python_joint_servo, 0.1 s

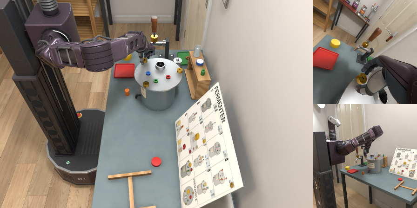R joints 124 39 -126 123 -83 30 -167, 420 -28 945, 0 0 -100, 42 91 0, 35, tips 12 15 104, 20 62 105, 5 63 105, -8 34 55, -18 33 50. Torso joints 585. Base. Camera 454 -961 1722, 2 65 -76, 100 -1 1
arm.servo_j([2.162, 0.687, -2.205, 2.149, -1.446, 0.516, -2.911])
arm.gripper.move(0.035)
arm.move_thumb(0.012, 0.015, 0.104)
arm.move_index(0.020, 0.062, 0.105)
arm.move_middle(0.005, 0.063, 0.105)
arm.move_ring(-0.008, 0.034, 0.055)
arm.move_little(-0.018, 0.033, 0.050)
torso.move(0.585)
base.move(0.000, 0.000, 0.000)

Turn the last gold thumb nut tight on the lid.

arm.servo_j([2.161, 0.685, -2.205, 2.148, -1.448, 0.516, -2.907])
arm.gripper.move(0.029)
arm.move_thumb(0.012, 0.020, 0.104)
arm.move_index(0.020, 0.057, 0.105)
arm.move_middle(0.005, 0.059, 0.105)
arm.move_ring(-0.009, 0.034, 0.055)
arm.move_little(-0.017, 0.033, 0.050)
